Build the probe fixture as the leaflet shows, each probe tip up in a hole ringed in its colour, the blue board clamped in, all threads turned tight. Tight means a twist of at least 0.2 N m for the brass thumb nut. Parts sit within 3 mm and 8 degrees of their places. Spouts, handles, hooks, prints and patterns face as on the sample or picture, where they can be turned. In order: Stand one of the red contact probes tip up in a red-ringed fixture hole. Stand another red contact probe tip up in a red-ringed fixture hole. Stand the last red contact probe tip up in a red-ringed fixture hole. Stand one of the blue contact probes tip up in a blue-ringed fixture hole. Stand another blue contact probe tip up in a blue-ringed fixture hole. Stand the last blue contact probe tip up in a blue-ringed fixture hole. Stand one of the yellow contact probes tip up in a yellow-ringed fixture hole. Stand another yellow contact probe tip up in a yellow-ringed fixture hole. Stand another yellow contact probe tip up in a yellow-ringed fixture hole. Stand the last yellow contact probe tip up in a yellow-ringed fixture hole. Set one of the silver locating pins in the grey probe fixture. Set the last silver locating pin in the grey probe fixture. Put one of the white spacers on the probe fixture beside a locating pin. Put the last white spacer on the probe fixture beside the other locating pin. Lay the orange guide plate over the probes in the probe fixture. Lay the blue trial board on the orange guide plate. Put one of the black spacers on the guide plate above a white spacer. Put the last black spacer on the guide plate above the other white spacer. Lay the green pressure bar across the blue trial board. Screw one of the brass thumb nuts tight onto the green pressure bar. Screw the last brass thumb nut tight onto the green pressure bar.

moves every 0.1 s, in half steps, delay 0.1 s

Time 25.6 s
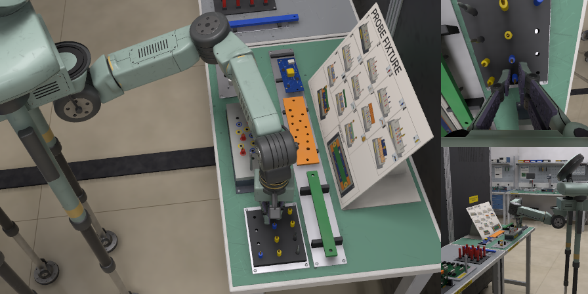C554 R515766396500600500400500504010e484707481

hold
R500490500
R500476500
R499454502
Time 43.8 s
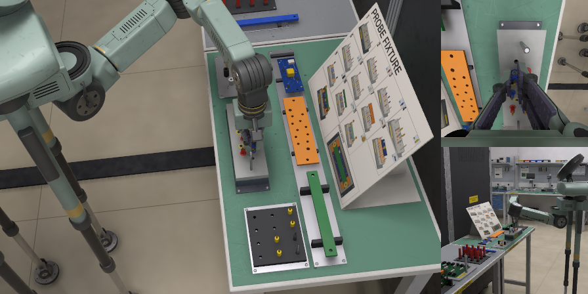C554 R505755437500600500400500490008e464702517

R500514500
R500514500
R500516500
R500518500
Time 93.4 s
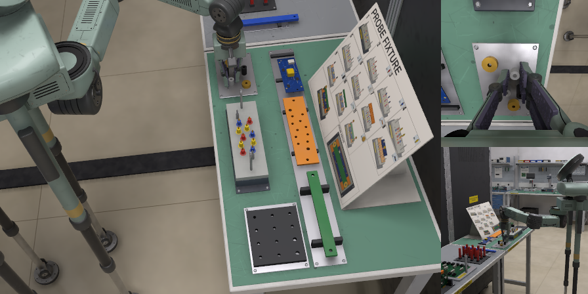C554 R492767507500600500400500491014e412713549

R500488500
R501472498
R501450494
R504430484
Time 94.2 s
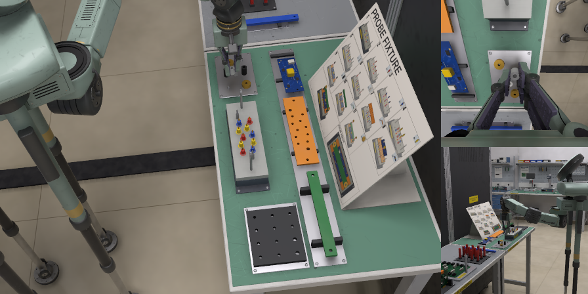C554 R493748499500600500400500491013e417702546

R521454408
R519464413
R515482434
R510498458
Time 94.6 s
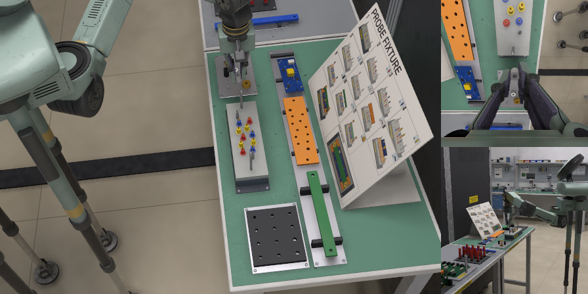C554 R497738480500600500400500491013e430693538

R505504480
hold
hold
hold
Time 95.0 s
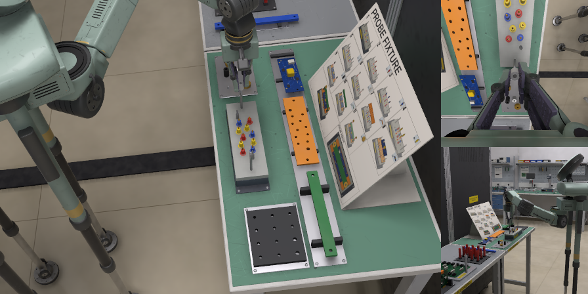C554 R499738475500600500400500491013e434692536

R500506500
R500514500
R500522500
R500524500
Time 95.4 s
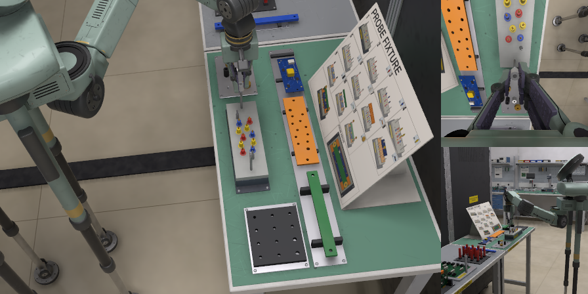C554 R499739475500600500400500491013e434693536

R500522500
R500518500
hold
R500502500
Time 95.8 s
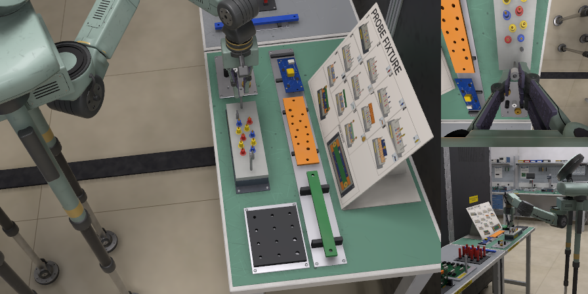C554 R499744475500600500400500491013e435695537

hold
hold
R500510500
R500522500
R500538500
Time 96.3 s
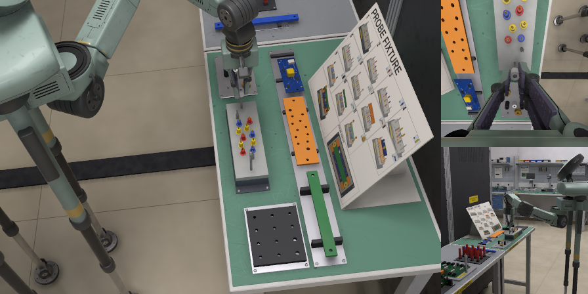C554 R499745475500600500400500491013e435695537

R500548500
R500546500
R500536500
R500524500
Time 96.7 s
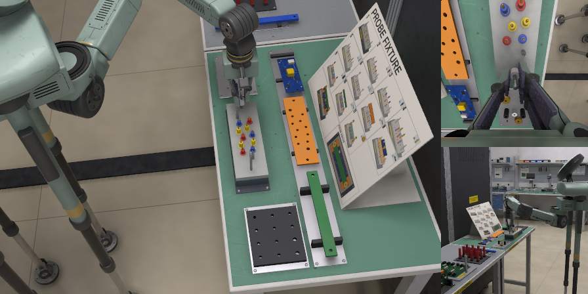C554 R499754475500600500400500491013e435699539

R500512500
R500506500
hold
hold
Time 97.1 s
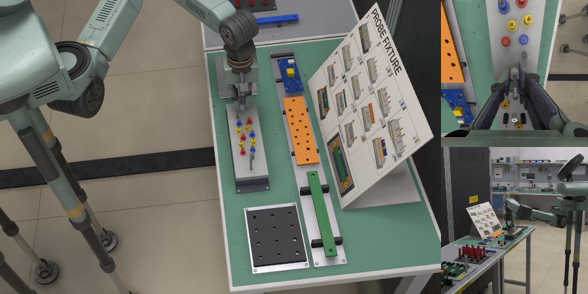C554 R499757475500600500400500491013e435701539

R500500500500500500510
hold
hold
hold
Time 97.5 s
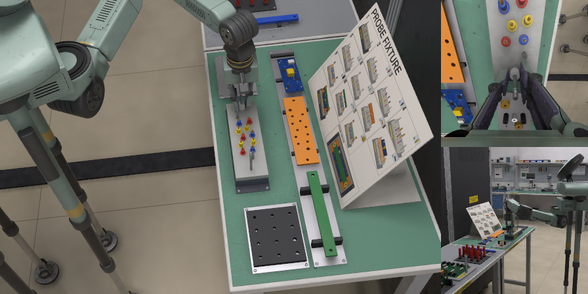C554 R499757475500600500400500491022e435701539

hold
R500496500
R500492500
R500486500
R500478500
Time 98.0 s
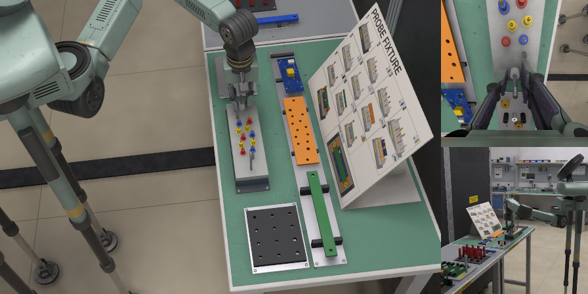C554 R499756475500600500400500491023e435700539

R500472500
R500470500
R500466500
R500464500
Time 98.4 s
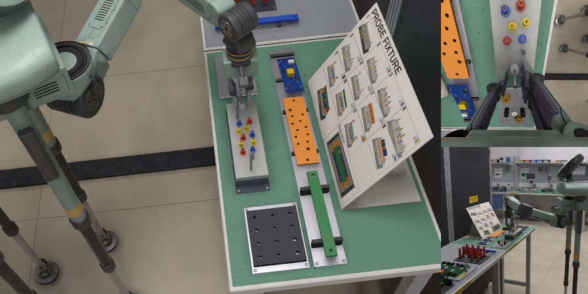C554 R499751475500600500400500491023e435698538

R500464500
R500464500
R499466502
R500468509500492500505
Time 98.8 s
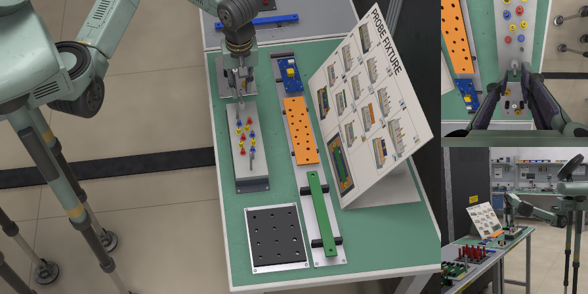C554 R499743475500600500400500491023e434695537

R497476523500476500500
R496486536500464500500
R495500542500462500500
R495512542500462500500
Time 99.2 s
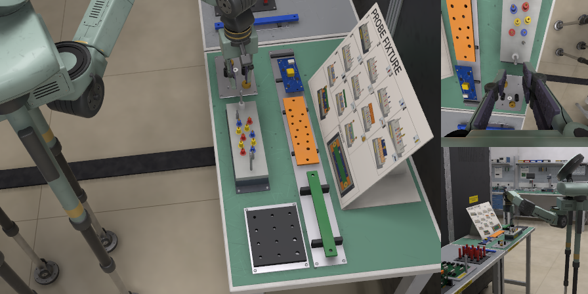C554 R498738479500600500403500475028e431691537

R496516540500462500500
R497518541500462500500
R497520538502462501500e482518513
R497522538502462501500e485530517
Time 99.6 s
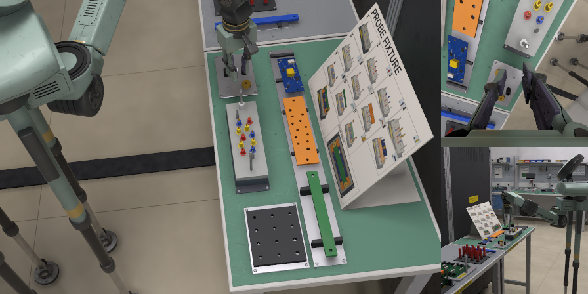C554 R497741488500600500414500449028e424691540

R497524538500462500500e481524515
R497522538500462500500
R495522538500462500500
R495524538500462500500
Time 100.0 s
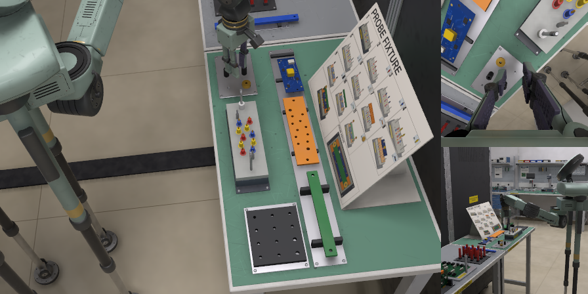C554 R497745496500600500432500427028e420696543

R497524538500462500500
R497524537500462500500
R496524536500462500500
R496524536500462500500
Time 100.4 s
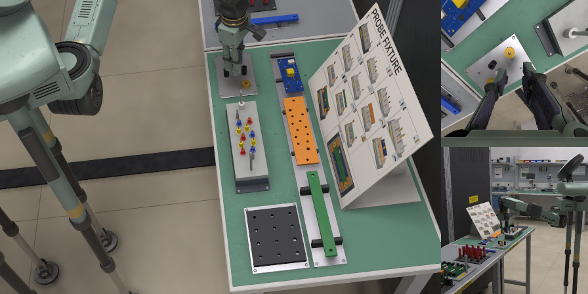C554 R496751504500600500455500410028e415696544

R496524536500462500500
R497524532500462500500
R497522528500462500500
R498520521503462499500
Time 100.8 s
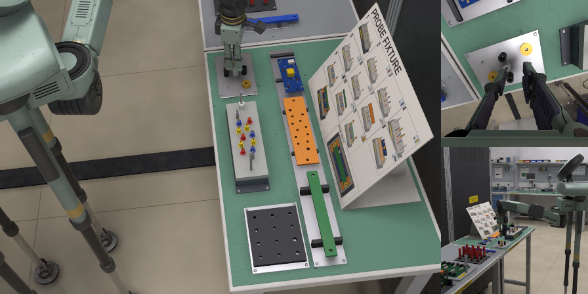C554 R495756512500600499483499401028e411697545

R498518517503462499500e494520508
R497514510500470500500e498534513
R499508506e501522507
R499504502e499506502
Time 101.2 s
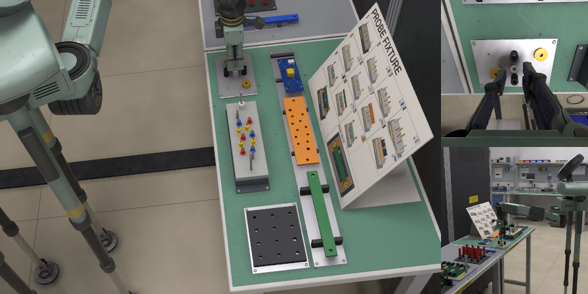C554 R495760516500600500509500400028e410700547

hold
hold
hold
R500492500500500500540
R500482500500500500540
